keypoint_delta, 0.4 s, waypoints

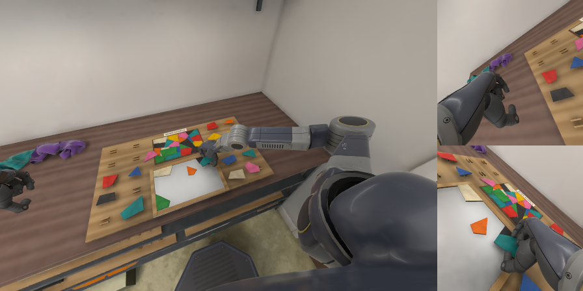R -52 553 381, -14 98 -13, -70 0 71, 22, tips 16 21 107, 17 71 107, 6 44 73, -10 40 65, -21 39 58. L -526 406 158, 0 100 0, 51 -1 -86, 18, tips 16 -23 106, 17 -70 107, 6 -44 74, -10 -40 66, -21 -39 60. Base. Camera 1415, 0 76 65, 100 0 0

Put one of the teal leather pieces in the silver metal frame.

R498502499500499504507500498t500500500i500499500m500500500r500500501l500500500 L500500500497500504502500496t500501500i500500500m500500500r500500499l500500500 B500500500
